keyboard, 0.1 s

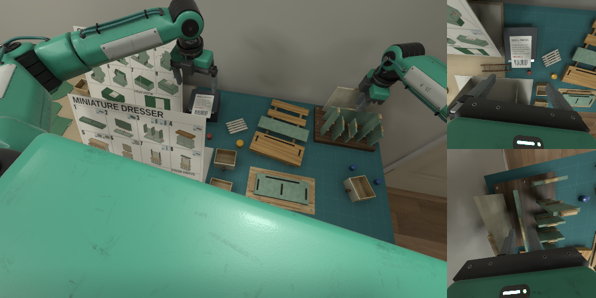R 501 598 495, 1 100 0, -21 1 -98, 26. L -88 491 493, 0 100 0, 95 0 -32, 110. Base. Camera 722, 0 89 46, 100 0 0

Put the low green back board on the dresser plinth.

R> a1 f7 s1
